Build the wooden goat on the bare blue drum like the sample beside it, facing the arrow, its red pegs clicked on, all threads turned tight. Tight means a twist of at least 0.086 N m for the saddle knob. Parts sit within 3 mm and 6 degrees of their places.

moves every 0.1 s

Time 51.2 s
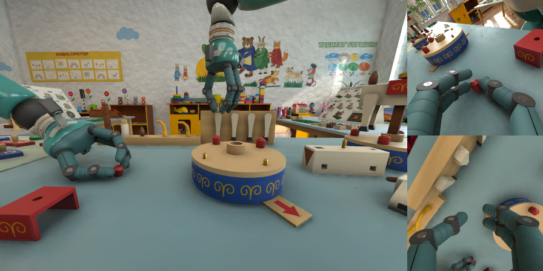C512 R510501344499600500566500425021t500480645i512519647m488519647e572445301 L461526311587536466452546426009t500514645i512488646m488487647e378455284 E506512

hold
Lm500502499
Lt500499500m500501500
Lt500501500i500499500m500499500
Lt500502500i500497500m500498500
Lt500504500i500496500m500496500
Lt500505500i500495500m500495500
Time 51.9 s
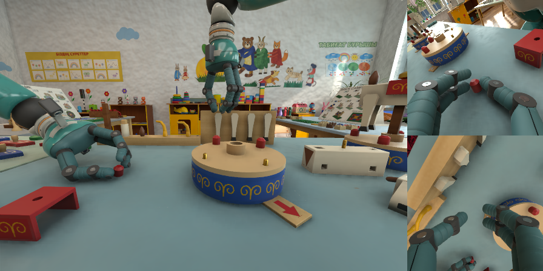C512 R510501344499600500566500425021t500480645i512519647m488519647e572445301 L461526311587536466452546426013t500516645i512486646m488485647e378455284 E506512

Lm500496500
hold
L500499500i500498501
L500493500t500501500
L500486500
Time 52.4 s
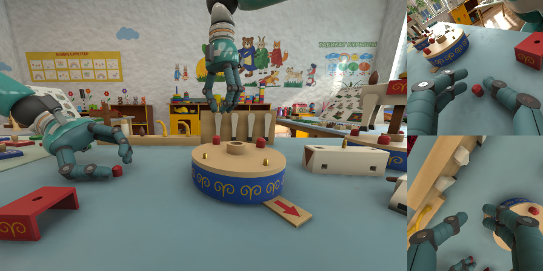C512 R510501344499600500566500425021t500480645i512519647m488519647e572445301 L461524311587536466452546426022t500520646i512481647m488481647e378455283 E506512

L500483500
L500483500
L500484500
L500485500
L500491499
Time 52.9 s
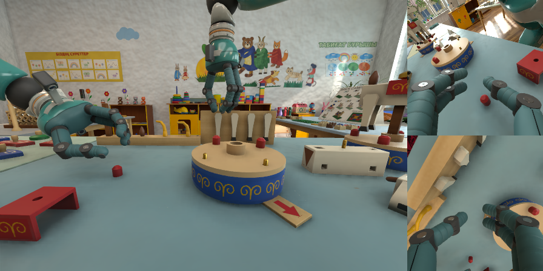C512 R510501344499600500566500425021t500480645i512519647m488519647e572445301 L461515311587536466452546426022t500520646i512481647m488481647e376452279 E506512

L500497500
hold
hold
R487502491500499500500t500499500m500501500 L485497509
R472505481500497500500e486497501 L469495518
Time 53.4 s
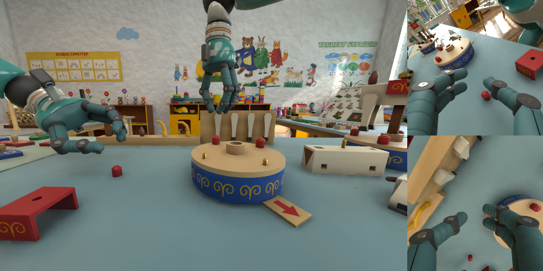C512 R506502341499600500567500426022t500480645i512519647m488519647e571445301 L456514313587536466452546426022t500520646i512481647m488481647e375452278 E506512

R459507474500496500500e477497502 L456493525
R453508469500496500500e471498502 L450492530
R450509467500495500500 L448492532
R451511467500495500500 L450492530
R451513467500495500500 L460493524
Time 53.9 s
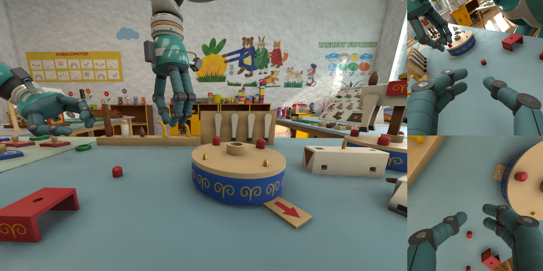C512 R480507324500600500573500432023t500479645i512519647m488519647e554445302 L429510329587536466452546425022t500521646i512481647m488481647e377454281 E506512

R452516468500496500500e459507497 L471496517
R456519470500496501500e462506495 L485498510
R462522474500496501500 L496499503
R475524484500497500500
R488523492
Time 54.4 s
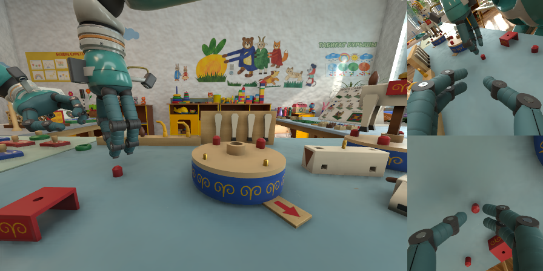C512 R461519311500600500578500437023t500479645i512519647m488519647e535450300 L424509332587536466452546426022t500521646i512481647m488481647e379455285 E506512

R496515497
hold
L500500500
hold
R500501501
R500506501
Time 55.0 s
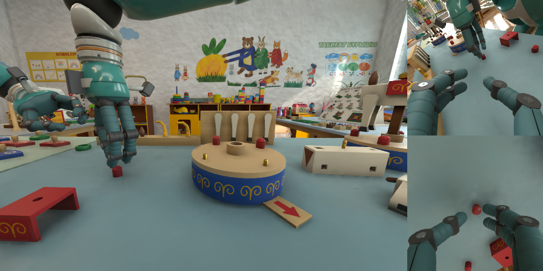C512 R460522310500600500578500437023t500479645i512519647m488519647e534453300 L424509332587536466452546426022t500521646i512481647m488481647e379455285 E506512

R500511500m500499500
R500513500t500503499i500497499m500497499
R501512500t500503500i500497500m500496500
R500507500t500504500i500495500m500495500
R500502500t500503500m500496500
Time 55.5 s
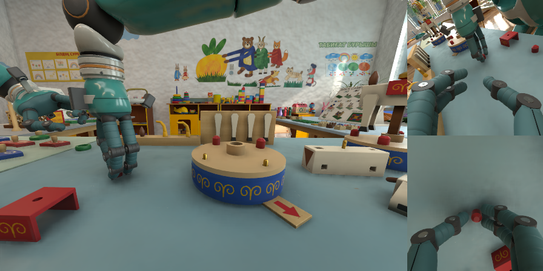C512 R460527310500600500578500437016t500483645i512516646m488515647e534456300 L424509332587536466452546426022t500521646i512481647m488481647e379455285 E506512

Rt500504500i500496500m500496500
Rt500499500i500499500m500499500
Rt500502499i500498499m500498499
Rt500502500i500499500m500499500
Ri500498500m500498500
Rt500502500m500498500
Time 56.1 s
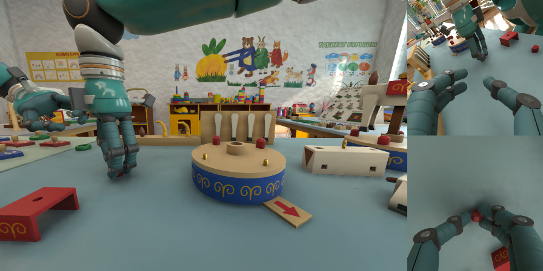C512 R460527310500600500578500437010t500486645i512513646m488513646e534456300 L424509332587536466452546426022t500521646i512481647m488481647e379455285 E506512

hold
R500498500t500502499i500498499m500497499
R500489500e501492500
R502479499e503484498
R511472497e513480500
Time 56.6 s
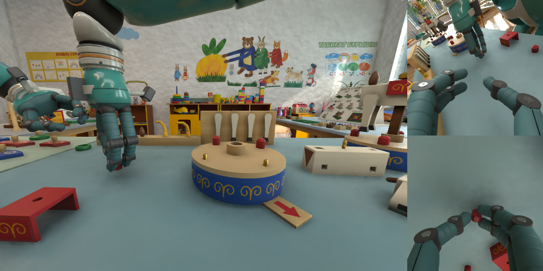C512 R461522310500600500578500437008t500486645i512511646m488511646e534453300 L424509332587536466452546426022t500521646i512481647m488481647e379456285 E506512

R523469494i500499500e525478502
R536468492
R546470488
R554477486e555483500
R557487486e558488497
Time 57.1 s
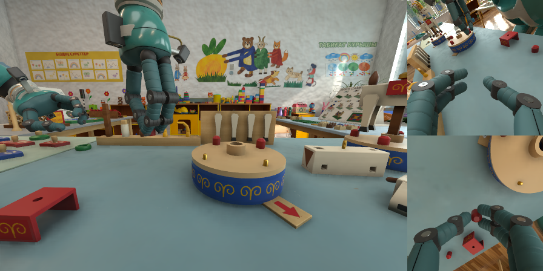C512 R482506305499600501578501437008t500486645i512511646m488511646e557442301 L424509332587536466452546426022t500521646i512481647m488481647e379455285 E506512

R559496485e559492493
R559502485e558497490
R558506485e557502487
R554509486e553504484
R542514489
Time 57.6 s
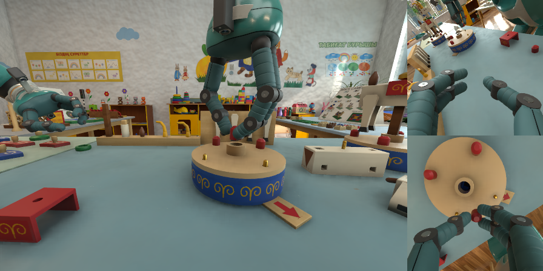C512 R514507297499600500578501437008t500486645i512511646m488511646e589441294 L424509332587536466452546425022t500521646i512481647m488481647e379456285 E506512

R526516493
R512510497
R503503500
hold
hold
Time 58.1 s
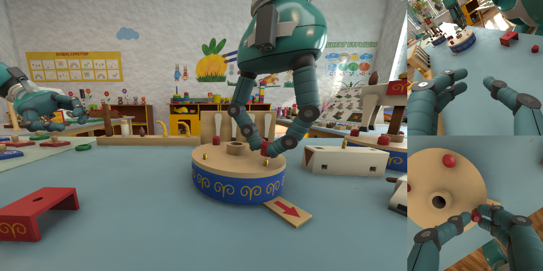C512 R521512295500600500578500437008t500486645i512511646m488511646e595443292 L424509332587536466452546426022t500521646i512481647m488481647e379455285 E506512

R500502500499500499500
R499503499498500498500
R499503499
hold
hold
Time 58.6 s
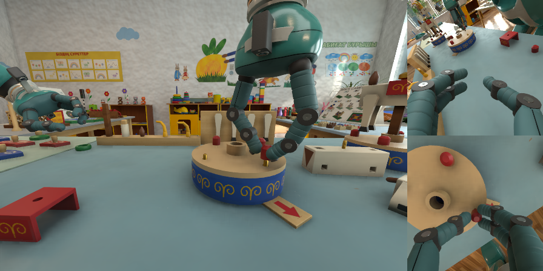C512 R521513295502600498578498437008t500486645i512511646m488511646e594444293 L424509332587536466452546426022t500521646i512481647m488481647e379455285 E506512

hold
R500500501m500499500
Rt500501500
R500500501
Ri500499500
Rt500501500i500500501
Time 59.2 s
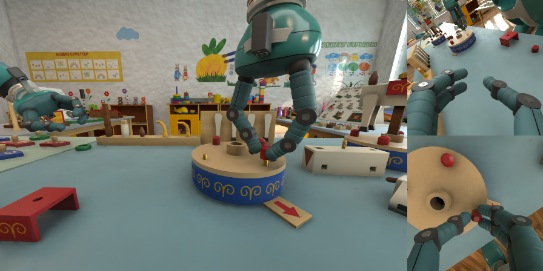C512 R521513295502600498578498437008t500486645i512511646m488512647e594444293 L424509332587536466452546426022t500521646i512481647m488481647e379455285 E506512

R500501500
R500502500i500500499
R500502500i500500499
R500503500t500501500m500499500
R500503500t500499500i500501501m500501500
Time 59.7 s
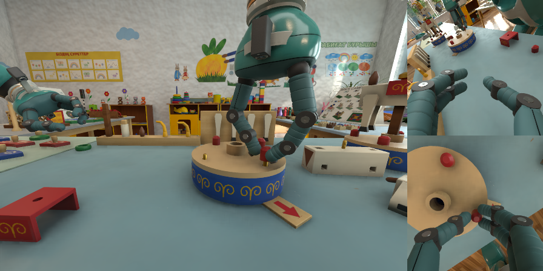C512 R521514296502600498578498437009t500486645i512512646m488512647e594444293 L424509332587536466452546426022t500521646i512481647m488481647e379455285 E506512

R500502500t500498500i500501501m500502500
R500502500t500499500m500501500
Rt500498500i500502500m500502500
Rt500497500i500505500m500505500
hold
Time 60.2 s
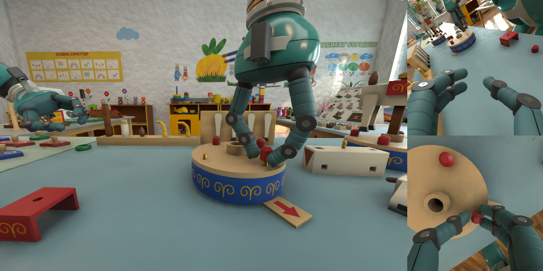C512 R521515295502600498578498437014t500483645i512514647m488514647e594445294 L424509332587536466452546426022t500521646i512481647m488481647e379455285 E506512

hold
hold
R500499500
R500494500501500501500
R500490500502500502500
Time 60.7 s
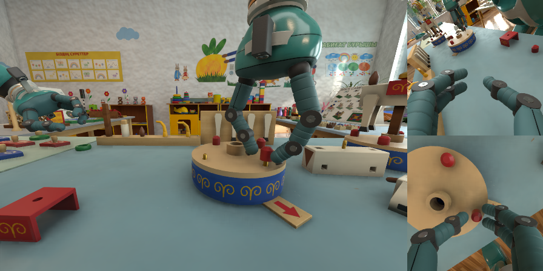C512 R521513295501600499578499437019t500482645i512518647m488518647e594444293 L424509332587536466452546426022t500521646i512481647m488481647e379455285 E506512

R500493500
hold
hold
Rt500504500i500494499m500495500
R500499500t500505500
Ri500494500m500495500
